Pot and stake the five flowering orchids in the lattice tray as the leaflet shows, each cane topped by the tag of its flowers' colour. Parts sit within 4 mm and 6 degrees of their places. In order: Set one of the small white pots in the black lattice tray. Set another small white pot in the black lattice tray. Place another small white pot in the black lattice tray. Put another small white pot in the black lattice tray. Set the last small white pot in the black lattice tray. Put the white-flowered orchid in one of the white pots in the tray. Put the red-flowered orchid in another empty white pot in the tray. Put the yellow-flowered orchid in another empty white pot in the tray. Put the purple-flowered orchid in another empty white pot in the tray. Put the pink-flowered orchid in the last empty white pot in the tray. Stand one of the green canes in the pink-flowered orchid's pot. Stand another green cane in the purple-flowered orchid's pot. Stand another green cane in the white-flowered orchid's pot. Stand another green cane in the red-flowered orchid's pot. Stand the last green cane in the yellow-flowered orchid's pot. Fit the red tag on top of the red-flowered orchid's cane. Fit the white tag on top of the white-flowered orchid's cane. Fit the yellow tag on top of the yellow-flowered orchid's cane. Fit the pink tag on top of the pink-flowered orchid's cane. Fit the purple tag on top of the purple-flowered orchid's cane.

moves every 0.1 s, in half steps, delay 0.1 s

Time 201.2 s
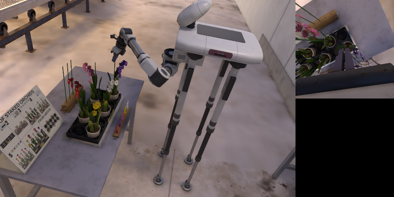C537 R469692594468594514543501590004e543670522

R500520500
R500510500
hold
R500502500
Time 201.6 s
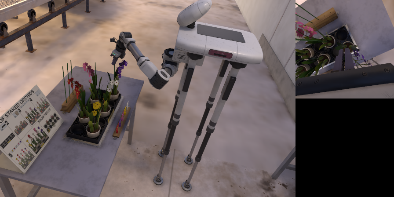C537 R469696594468594514543501590004e543672521

hold
R500502500500500500522
hold
hold
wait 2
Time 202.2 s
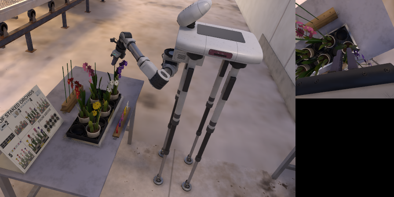C537 R469696594468594514543501590026e543672521

hold
R502494500
R509474498
R516452493
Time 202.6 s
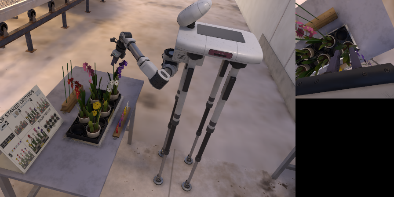C537 R470695594468594514543501590026e543672521

R518440490
R514438491
R488450500500496500500
R457464510500492500500
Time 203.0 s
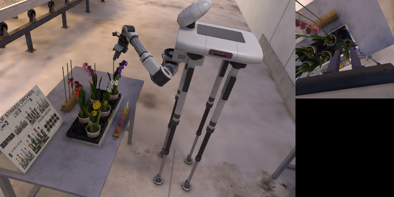C537 R472682593468594514542501591026e545665523

R426480522500492500500
R410492532502494500500e427482538
R403502543502502502500
R406508552501510504500
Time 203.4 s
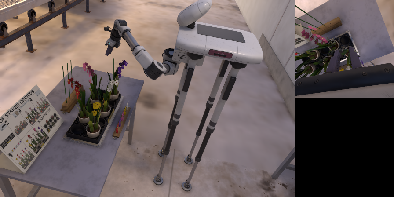C537 R454680599468594514539500592026e530661530

R412512559503518507500
R418514561503522507500
R431512555503522507500
R446510546503520507500
